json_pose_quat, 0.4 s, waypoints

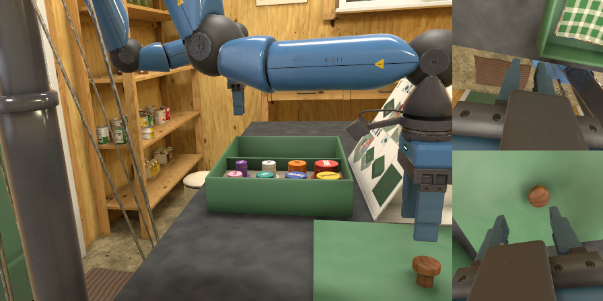R 303 -612 102, 0 0 -100, -70 -71 0, 60. L 472 82 159, 0 0 -100, -70 -72 0, 22. Base. Camera -183 -886 357, 51 82 -27, 84 -54 -5
{"right": {"position": [0.303, -0.612, 0.102], "rotation": [0.002, -0.926, 0.378, 0.000], "gripper": 0.060}, "left": {"position": [0.472, 0.082, 0.159], "rotation": [0.000, 0.926, -0.377, 0.001], "gripper": 0.022}, "base": [0.000, 0.000, 0.000]}

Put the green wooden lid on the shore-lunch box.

{"right": {"position": [0.294, -0.631, 0.058], "rotation": [0.001, -0.927, 0.374, 0.000]}, "left": {"position": [0.486, 0.111, 0.167], "rotation": [-0.002, 0.928, -0.372, 0.000]}}
